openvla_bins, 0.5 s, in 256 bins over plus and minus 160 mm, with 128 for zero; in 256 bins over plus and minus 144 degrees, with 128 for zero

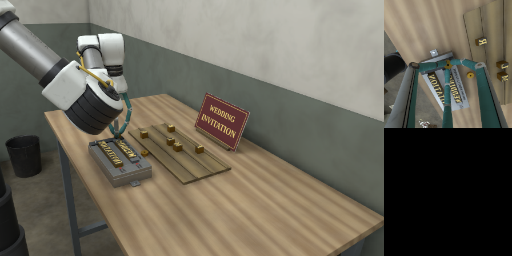R -259 14 1104, -4 91 40, 96 15 -24, 16, tips 0 -11 198, 14 6 200, -16 7 201. Base. Camera 529, 3 -92 -40

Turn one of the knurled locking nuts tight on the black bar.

128 128 127 128 131 129 20 128 126 129 127 128 127 131 128 127 128 128 128
